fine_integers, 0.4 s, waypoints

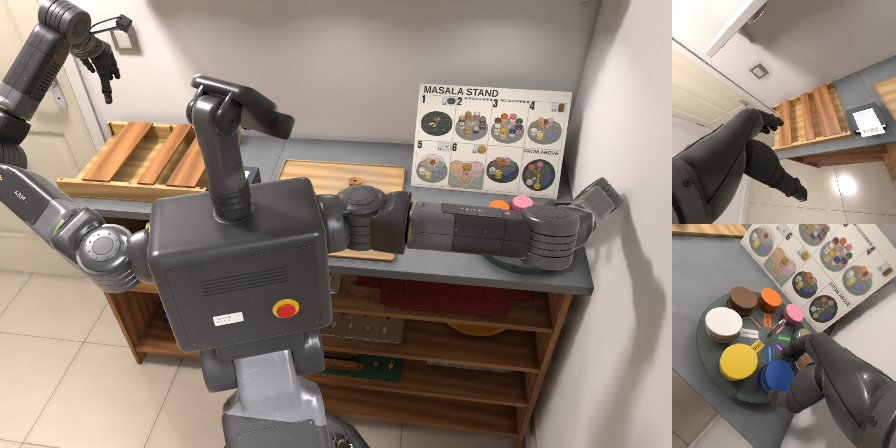R 154 -748 72, -5 3 -100, 99 -10 -6, 44, tips 15 16 124, 24 75 125, 6 75 125, -10 43 56, -22 42 51. L 492 241 466, 1 0 -100, -100 2 -1, 96, tips 15 12 123, 21 -106 124, 4 -106 125, -13 -107 122, -28 -104 102. Base. Camera -759 -54 1053, 74 -12 -66, -20 -98 -5
15353,-74782,7246,-22884,-20629,284,4420,1544,1560,12443,2439,7482,12545,596,7479,12461,-1010,4294,5590,-2191,4179,5066,49224,24127,46616,-21968,22407,-65,9600,1507,1200,12308,2109,-10566,12424,398,-10620,12530,-1253,-10689,12155,-2813,-10438,10222,0,0,0

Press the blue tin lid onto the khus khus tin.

15383,-74747,6669,-22966,-20580,370,4420,1535,1444,12445,2434,7610,12557,597,7600,12471,-1040,4234,5617,-2095,4045,5169,49233,24109,46608,-21977,22418,-61,9600,1507,1199,12309,2109,-10566,12424,398,-10619,12530,-1253,-10689,12155,-2813,-10438,10221,54,-23,1
